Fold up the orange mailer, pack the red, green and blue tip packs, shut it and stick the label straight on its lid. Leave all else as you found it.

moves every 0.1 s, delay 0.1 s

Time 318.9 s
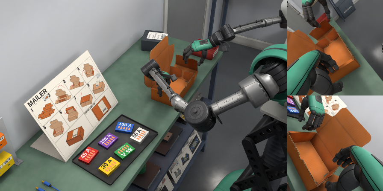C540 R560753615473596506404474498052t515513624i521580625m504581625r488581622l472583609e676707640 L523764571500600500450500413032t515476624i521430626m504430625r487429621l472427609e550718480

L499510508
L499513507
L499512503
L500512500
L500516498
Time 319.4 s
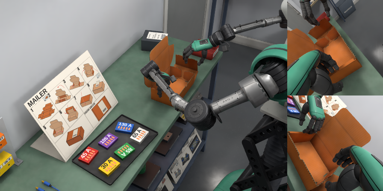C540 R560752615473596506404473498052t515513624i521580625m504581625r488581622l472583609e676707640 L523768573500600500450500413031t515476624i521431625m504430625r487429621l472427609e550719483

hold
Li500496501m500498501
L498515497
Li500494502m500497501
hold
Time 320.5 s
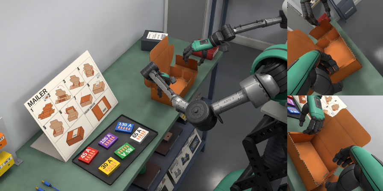C540 R560752614473596506404473498052t515513624i521580625m504581625r488581622l472583609e676707640 L523768574501600502450502413030t515476624i521432624m504430625r487429621l472427609e551720483

Li500499500
Li501504498m500493505
Li501505498m499492506
L499514496i500504499
L499516496m499491507
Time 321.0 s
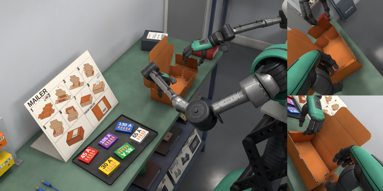C540 R559753614473596506404473498052t515513624i521580625m504581625r488581622l472583609e676707640 L523769574500600502450502413031t515476624i521428626m505433622r487429621l472427609e551720483

L498518496i500501500m499489507
L498520496m499488508
L498522496m499485508
R497501501 L498523496m499482509
Lm499479509
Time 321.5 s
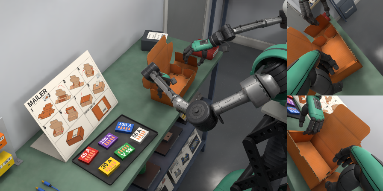C540 R560752614473596506404473498052t515513624i521580625m504581625r488581622l472583609e676707640 L523769574499600503450502413027t515476624i521430625m504439621r487429621l472427609e551720483

Lm499474511
Lm498470511
Lm498468511
Lm498465511
Lm498463511
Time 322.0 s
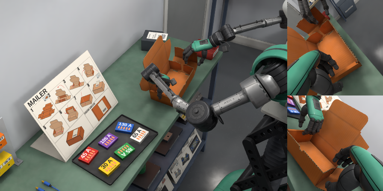C540 R560752614473596506404473498052t515513624i521580625m504581625r488581622l472583609e676707640 L523770573499600502450501413025t515476624i521430625m505443619r487429621l472427609e551720482

Lm498462510
Lm498463509
L499522497m498467508
hold
Lm498474507
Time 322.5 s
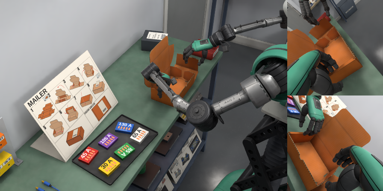C540 R560752614473596506404473498052t515513624i521580625m504581625r488581622l472583609e676707640 L523769574499600504450503413033t515476624i521427626m504429621r487429621l472427609e551720482

R498501514500495500500 L499521497i500504499m498476507
R500500533499488501500 L499517497i500505499m498477508
R502500544499483503500 L499515498i500506499m498479508
R502501538499482505500 L499514498i499507499m498481508
R501503529499483507500 Li499507499m498482507
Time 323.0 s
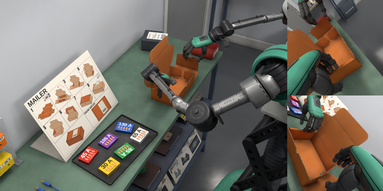C540 R561752623471596502405472485052t515513624i521580625m504581625r488581622l472583609e679701643 L523769574500600503450503413034t515476624i521427625m504428623r487429621l472427609e551720482

R500504525499483507500 L499515498m498482507
R501505525499481508500e502528491 Lm498483506
R502507524499478509500e495537487 Li500505500m498484506
R503509526499475510500e485534485 Li500504500
R502509529499472512500e470523487 Lm498485506
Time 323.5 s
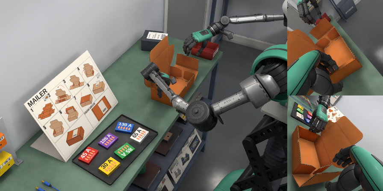C540 R562753636461591490419460457052t515513624i521580625m504580625r488581622l472583609e680708640 L523768574500600503450503413032t515476624i520431625m504429624r487429621l472427609e551720482

R501516524498475511500
R500528515497481509500 Li501502500m498485506
R498534505496487505500
R495532498496491504500 Li501501500
R490523491496493504500 Li501500500
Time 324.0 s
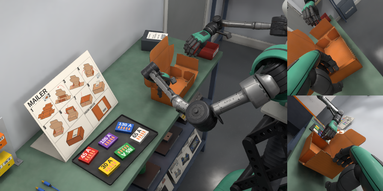C540 R564761644453583472446447435052t515513624i521580625m504581625r488581622l472583609e663716633 L523768574500600503450503413031t515476624i521432625m504430624r487429621l472427609e551720482

R486514484497494503500
R483508479497495502500
R483506479 Li500499499
R484506480500497500500
R484507480
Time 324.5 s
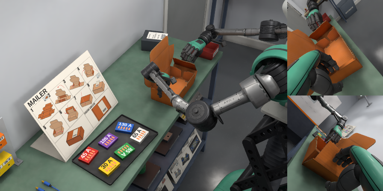C540 R558769635451578461457439433052t515513624i521580625m504580625r488581622l472583609e650718626 L523768574500600503450503413031t515476624i522431625m504430625r487429621l472427609e551720482

R484507480501497499500 Li500499500m499485505
R485506480503498497500 Lm499485506
R485504481505498495500
R486503482505498494500e500496501 Lm499486506
R486501484505499493500
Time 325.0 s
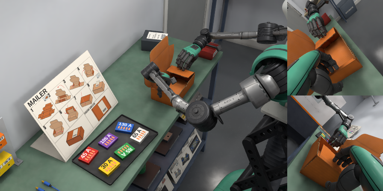C540 R553771626455580461459442430052t515513624i521581625m504580625r488581622l472583609e647719623 L523768574500600503450503413032t515476624i522430625m504429625r487429621l472427609e551720482

R487500486505499491500
R490500490504500492500
R493500495i499499500
hold
hold
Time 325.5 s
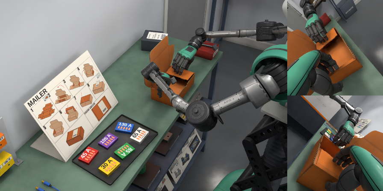C540 R548771619466588467453454425054t515511625i521580625m504580625r488581622l472583609e645716624 L523768574500600503450503413032t515476624i522430625m504430625r487429621l472427609e551720482

Rt500503500
R498502501501499499500t500501500i501497500m500497500r500497500l500498500 Lm498486506
R498503502505498494500i501495500m500495500r500495500l500495500
R498505503509497489500m500495500r500495500
R498507504512497486500i500495500m500495500r500494500l500495500
R498509504513496486500i500495500m500498500l500496500
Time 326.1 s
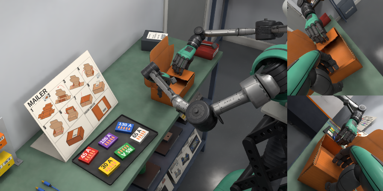C540 R548771619470591471453459422052t515511625i521577625m504578626r488578622l472580609e643714624 L523768574500600503450503413032t515476624i522430625m504430625r487429621l472427609e551720482

R498511504514497488500t500508499i500497499m500498499r500496499l500495500
R498514504515497491500
R499516503514498493500
R498516502511499495500t500505500i500496500m500496500r500497500l500497500
R497515501507500496500t500504500i500496500
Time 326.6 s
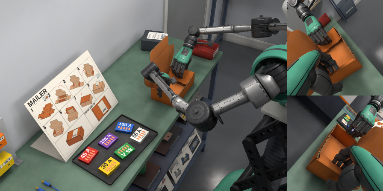C540 R549777621490599494452490413041t515519624i521574624m504575625r488571621l472573609e637710622 L523768574500600503450503413032t515476624i522430625m504429625r487429621l472427609e551720482

R497514501506500497500i500496500m500497500r500497500
Rt500504500i500495500m500496500l500497500
R498505501r500499500l500497500 Lm499486505
Rt500503500i500495500m500497500l501497500
Rt500498500i500502500m500502500r500504500l501505500
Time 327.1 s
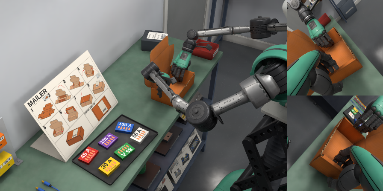C540 R549781621494600503451500413031t515524624i521570625m504570625r488569621l472569609e636710620 L523768574500600503450503413032t515476624i522430625m504430625r487429621l472427609e551720482

Rt500497501i500503501 L499517497
R498502502500500499500i500504501l500506500
hold
hold
R498501502t500507499i500498499r500496500l500496500
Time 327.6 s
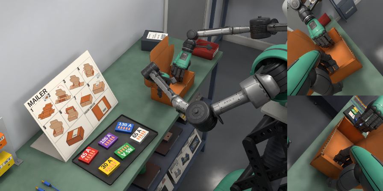C540 R549781621495600503451500413037t515521625i521574626m504573625r488572621l473574609e636710620 L523768574500600503450503413032t515476624i522430625m504429625r487429621l472427609e551720482

R499502503
R500502504r500496500l500496500
R500502505t500503500i500499500r500501500l500495500
Rt500502500i499500500r500501500l500495500
Rl500495500
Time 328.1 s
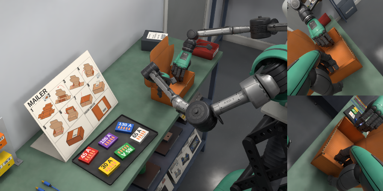C540 R550782622495600503452500413030t515528624i521573625m504573625r488570622l473570609e636710621 L523768574500600503450503413032t515476624i522430625m504429625r487429621l472427609e551720482

Rt500503500l500495500
Ri500499500l500494500
Ri501500500l500499500
Rt500502500 Lm499487505
Rt500502500
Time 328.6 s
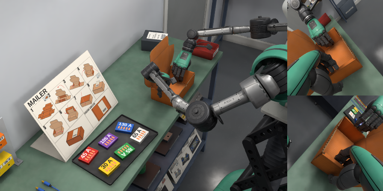C540 R550781622495600503452500412027t515531624i521574625m504573625r488571622l472564610e636710621 L523768574500600503450503413032t515476624i522430625m504429625r487429621l472427609e551720482

hold
Rt500502500 Lm499488505
Rt500503500 Lm499488506
Rt500505498i500496499m500498499r500499500l500505500
Rt502520492i499488497m501494498r500497499
Rt504532484i499480495m501490497r500495499
Rt504533483i499479495m501489497r500494499
